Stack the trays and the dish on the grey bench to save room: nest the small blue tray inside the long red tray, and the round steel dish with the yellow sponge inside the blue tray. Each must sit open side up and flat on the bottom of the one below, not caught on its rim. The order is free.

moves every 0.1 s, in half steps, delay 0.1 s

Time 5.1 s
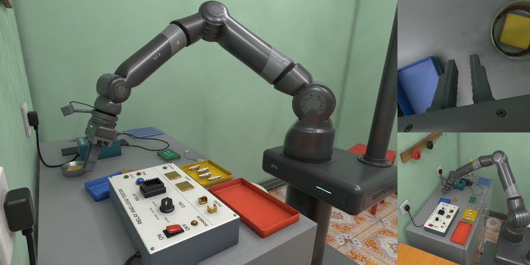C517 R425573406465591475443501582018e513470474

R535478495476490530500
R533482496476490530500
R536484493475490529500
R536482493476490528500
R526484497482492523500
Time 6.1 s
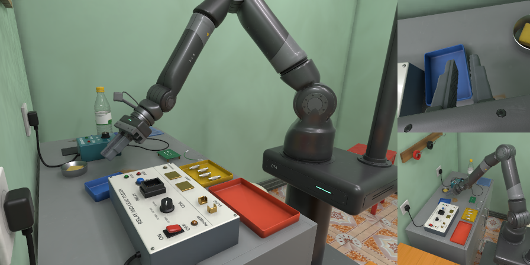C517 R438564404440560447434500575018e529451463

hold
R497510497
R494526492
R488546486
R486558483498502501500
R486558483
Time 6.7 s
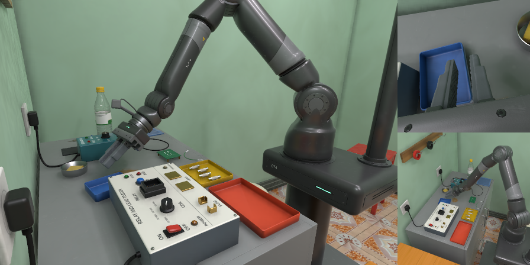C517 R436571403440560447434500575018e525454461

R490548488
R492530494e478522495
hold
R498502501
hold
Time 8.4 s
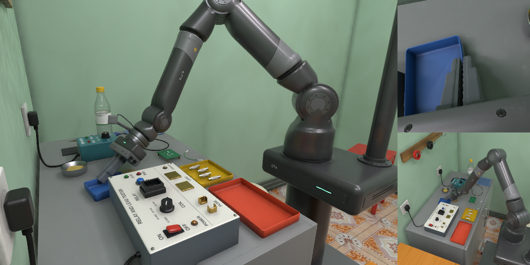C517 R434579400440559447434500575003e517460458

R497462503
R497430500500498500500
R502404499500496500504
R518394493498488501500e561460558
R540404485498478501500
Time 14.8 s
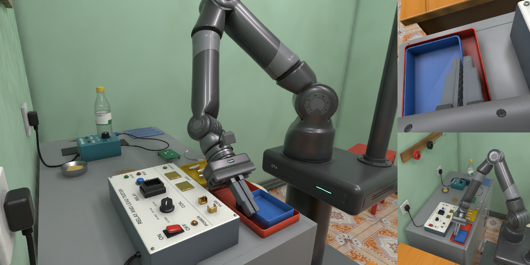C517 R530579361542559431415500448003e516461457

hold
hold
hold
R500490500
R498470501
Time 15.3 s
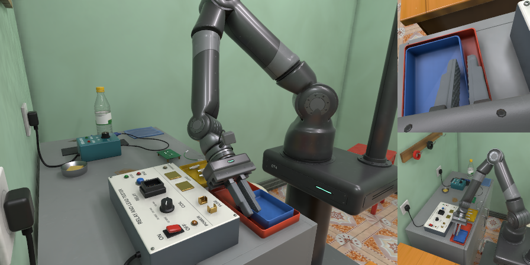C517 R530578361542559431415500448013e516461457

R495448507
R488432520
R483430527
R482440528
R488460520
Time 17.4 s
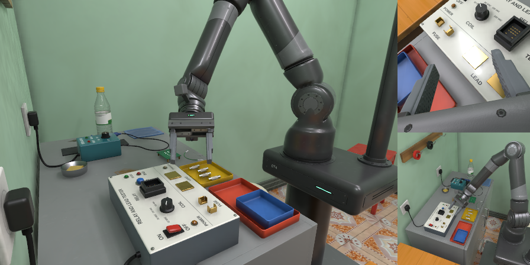C517 R495557379498559419400500502075e542443467

R426498530501540502500
R426498530500540503500
R426498530498540501500
R426500533500540500500
R426498533500540500500
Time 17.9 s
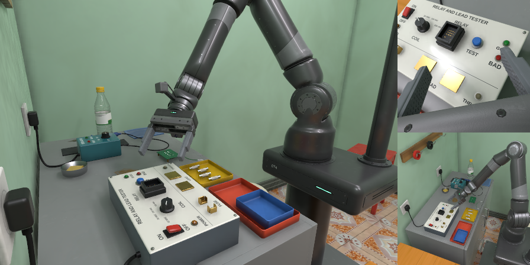C517 R476556387470558424407500536092e542444470

R428498532500540500500
R428498532500540500500
R427498535501540502500
R427498535501540502500
R427498535500540500500
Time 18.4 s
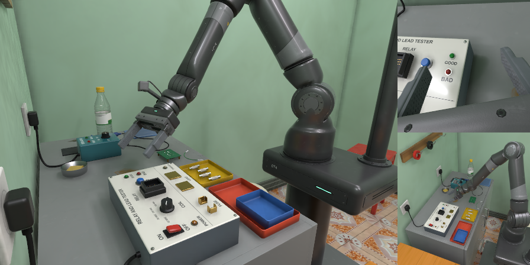C517 R458556395447558439425500566092e541443465

R427498535500540500500
R429498536500540500500
R430500535501540502500e488500426
R432500534501540502500e488502417
R439500530500534503500e491504414
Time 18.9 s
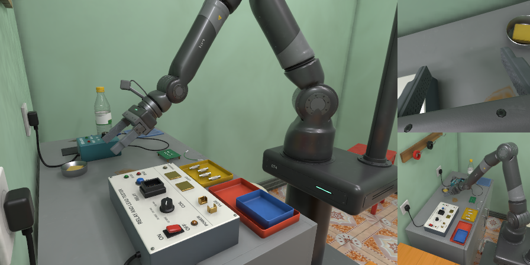C517 R440556404429558460451500587092e538443451

R448502528500530500500e493508407
R454504526500528500500e497512393
R454504523500528500500e500520381
R449504527501530502500e497530375
R448506528501532502500e495542372
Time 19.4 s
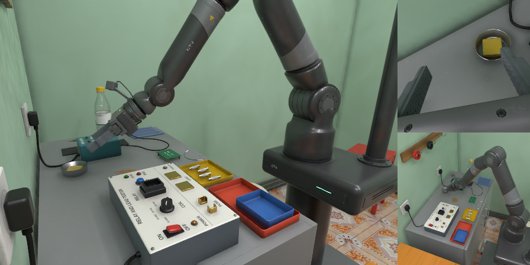C517 R426557411421558480476500597092e536445427

R442512530501534502500e488556370
R446518529501532502500e484566381
R460526520501524502500e483562408
R479526512501514502500e486548439
R492518506e490526469
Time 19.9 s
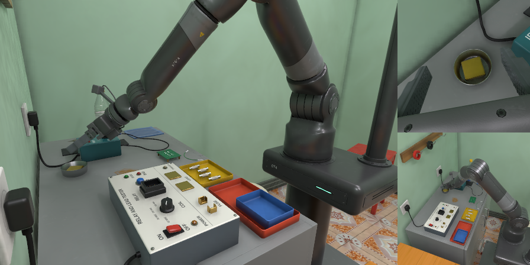C517 R413560418418558501501500600092e533458400

R497508503500502500500e498510488
hold
hold
R493516501500500500493
R484536500e478538474
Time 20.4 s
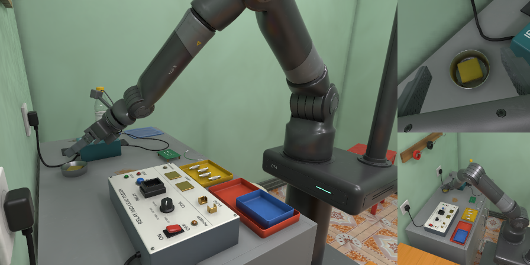C517 R412563419418557503504500600092e532461396

R477556501e470562457
R476560502e469572450
R478552502500500500495e475566458
R486538502e483552467
R492518499
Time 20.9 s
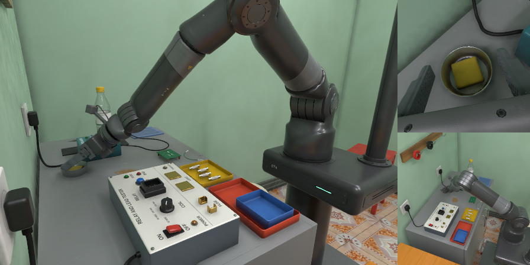C517 R407575419418558503504500600083e525475387

R497506500
R500500500
hold
hold
R500500500500500500480
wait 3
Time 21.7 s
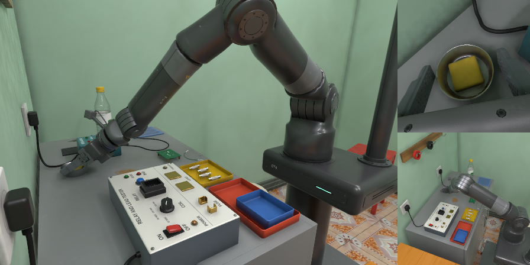C517 R406577419418558503504500600083e524479385

hold
hold
hold
hold
Re504508489
Re508522472
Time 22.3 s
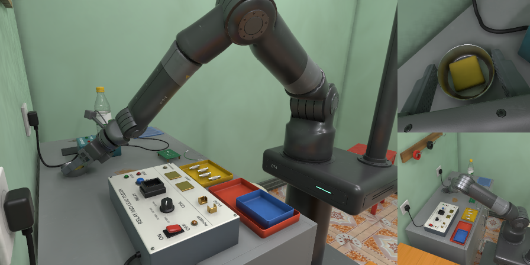C517 R406577419418558503504500600071e524479385

Re511534460
Re513540456
Re514544454
Re514550454
Re514554454
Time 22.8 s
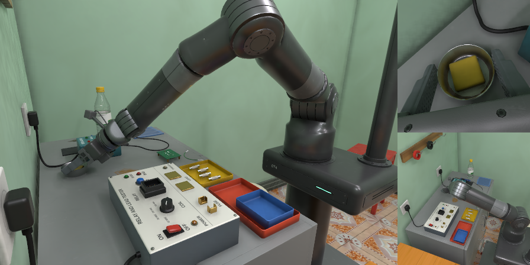C517 R406577419418558503504500600071e526486376

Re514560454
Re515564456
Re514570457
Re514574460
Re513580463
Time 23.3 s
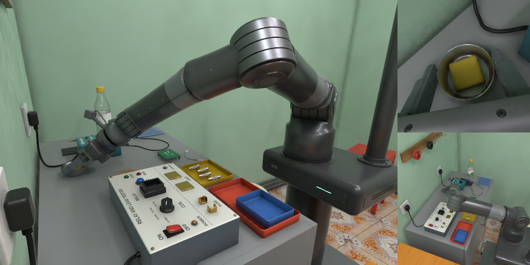C517 R406577419418558503504500600071e530501365

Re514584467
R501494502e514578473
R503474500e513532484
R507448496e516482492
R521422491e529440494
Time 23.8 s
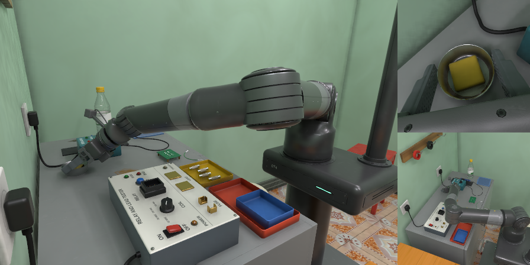C517 R406575419418558503504500600071e533518358

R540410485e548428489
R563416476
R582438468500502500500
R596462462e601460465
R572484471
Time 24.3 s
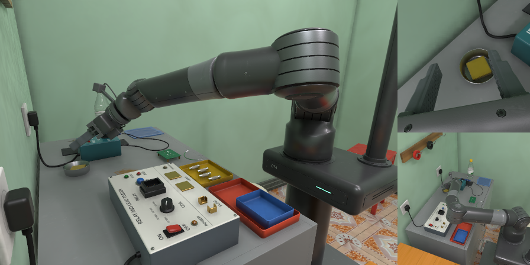C517 R418556414418557503504500600063e546502354

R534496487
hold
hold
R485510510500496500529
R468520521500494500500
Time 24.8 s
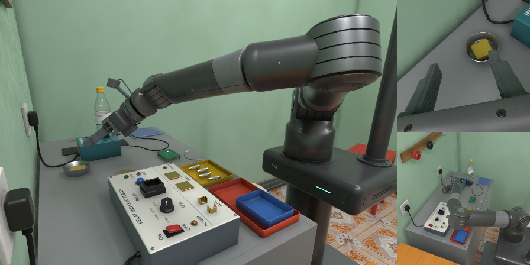C517 R428554411418557504505500600063e556500351

R450532534500490500500e429534520
R443534537500488500500e421538527
R449532535500490500500e429534528
R464522525500492500500e450522524
R482512513e473512512
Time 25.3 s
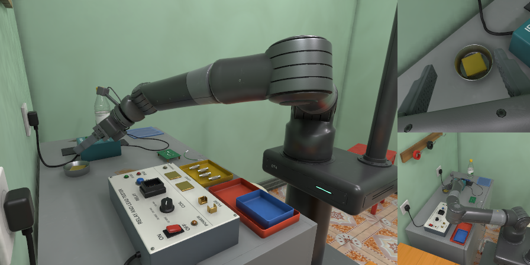C517 R416561418418557498497500600082e540507356

Re491506505
hold
hold
hold
R492516499500500500491
R482534500
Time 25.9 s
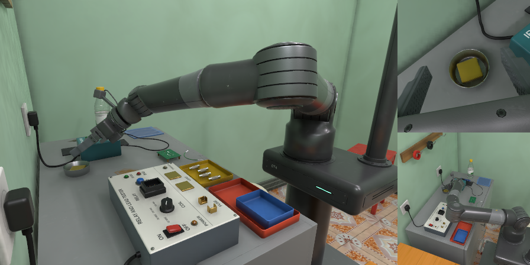C517 R414563420418557496495500600092e537509357

R476552499e477540506
R476558499e477546504
R480552498e483542504
R484538500e485530504
R493518501e493516504
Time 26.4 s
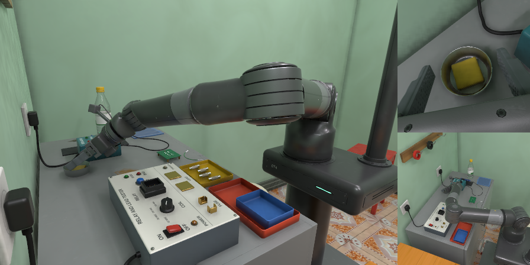C517 R409574420418558496495500600083e532517359

R497506500e498506501
hold
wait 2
R500500500500500500480
hold
hold
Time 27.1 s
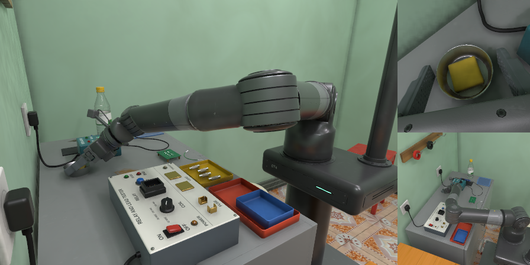C517 R408577419418557496495500600083e531519359

hold
hold
hold
R503486500
R506464498
R521438491e525454492
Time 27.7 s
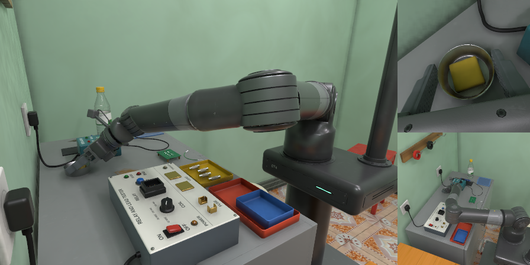C517 R408576420418557496495500600070e531519359

R543424483500502500500e547444482
R566426473e571442472
R582438468500504500500e587446467
R593454462e600456464
R600466461502504499500e608462464
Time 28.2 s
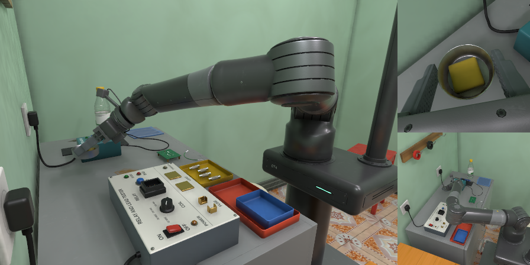C517 R420560415418557497496500600070e545506354

R603476458e612470469
R605482457500504500500e619474474
R606486459500504500500e623476479
R606488459500504500500e628478488
R606488459500504500500e630476496
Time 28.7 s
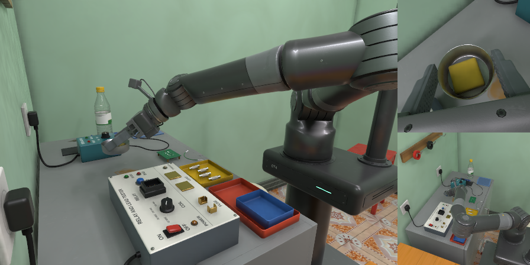C517 R446554404418558500499500600070e574498346

R605488457500504500500e634474505
R603488458500504500500e636472517
R605488457
R606488459500504500500
R606488459
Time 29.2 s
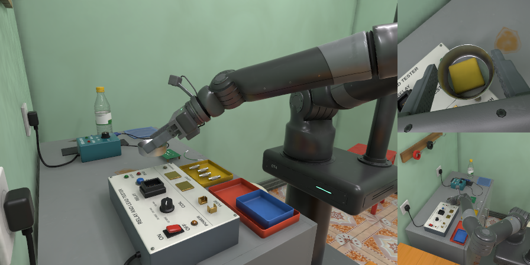C517 R472551393418558502502500600070e608491349

R603488458500504500500
R603486458500504500500
R597488461
R584490467500502500500
R571494470500502500500e488372635
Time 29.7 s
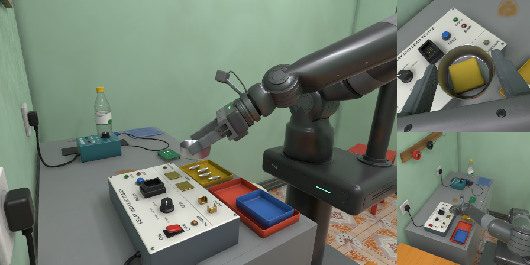C517 R499548383418558505506500600070e637470373

R572496468500504500500e478400620
R588502465500504500500e480426605
R599512462500504500500e488450583
R599528462500504500500e490472547
R587548467e508504501
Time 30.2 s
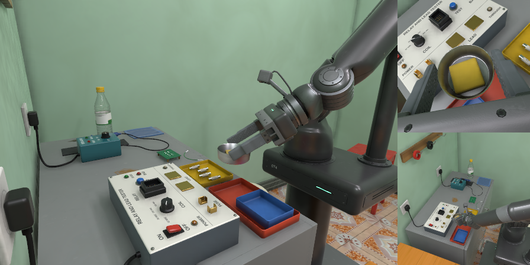C517 R520549375419558506508500600070e634446403

R565572475500502500500e533540455
R541580484e550564429
R518572493
R504548499
R500522500
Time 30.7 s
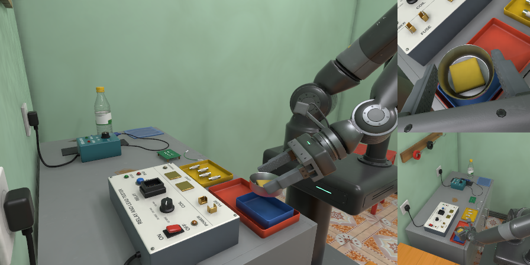C517 R534564369418557508510500600070e642455394

R500506500
hold
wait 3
R500500500
R500504500
R500510500
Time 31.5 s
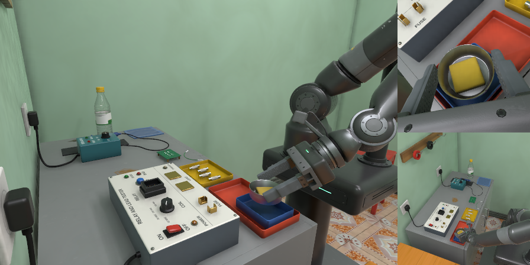C517 R534568369418557508510500600070e643458391

R500512500
R500510500
R500510500
R500510500
R500512500
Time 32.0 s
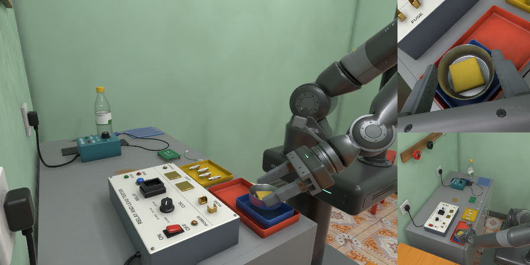C517 R534570369418557508510500600070e645461388

R500512500
R500512500
R500510500
R500510500
R500510500
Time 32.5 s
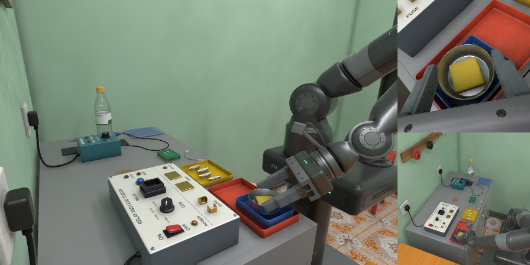C517 R534573369418557508510500600070e647465385

R500510500
R500510500
R500512500
R500512500
R500498500
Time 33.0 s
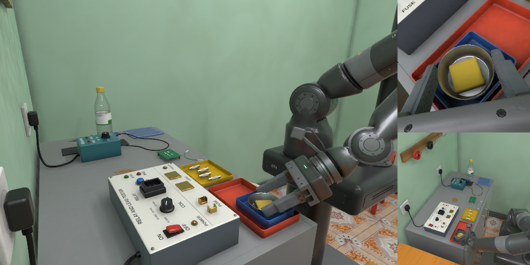C517 R534576369418557508510500600070e648469383

hold
hold
R500500500500500500504
hold
hold
R501500502500500500510
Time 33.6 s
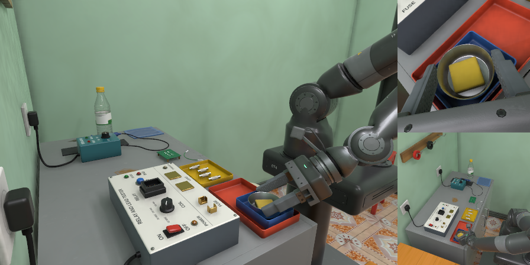C517 R534576368418557508510500600070e648468383

R501500502500500500507
hold
Re484486500
Re464472501
Re450462500
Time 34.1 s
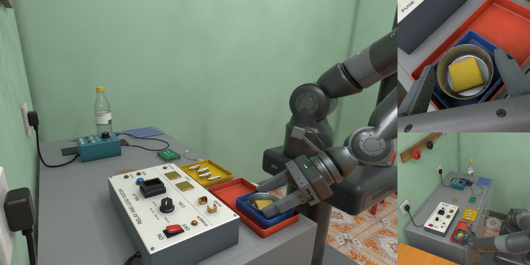C517 R534576369418557508510500600077e647467383

Re447460502
R500486500
R502468499
R512446498
R523432496
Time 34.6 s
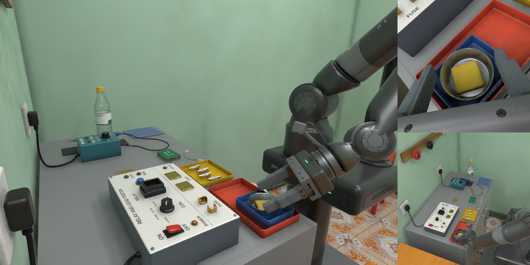C517 R535572369419557508510500600077e636457386

R534428497
R541432497
R537444498e445446577
R529456497e441458557
R514474498e459476532
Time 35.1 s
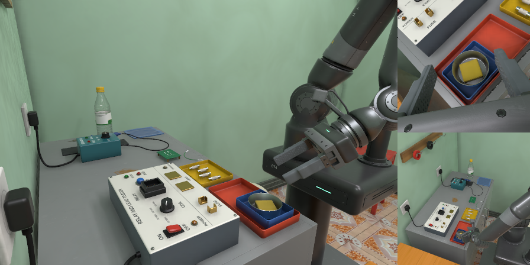C517 R543556368419558508509500600077e623439408

hold
R502498499
hold
hold
hold
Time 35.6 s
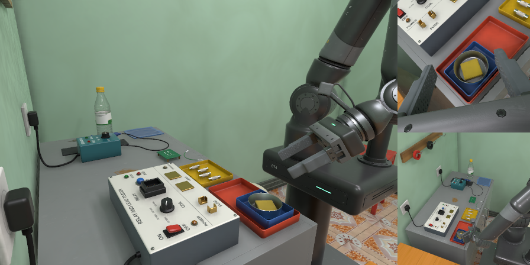C517 R545553368419557508509500600077e618436412

hold
hold
hold
hold
hold
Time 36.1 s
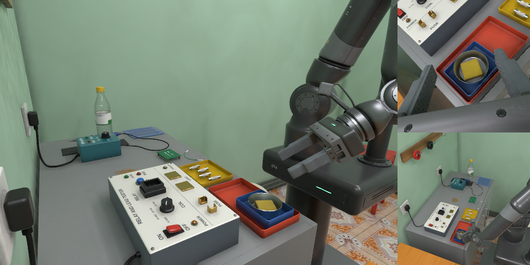C517 R545553367419557508509500600077e618436412

hold
hold
hold
hold
hold
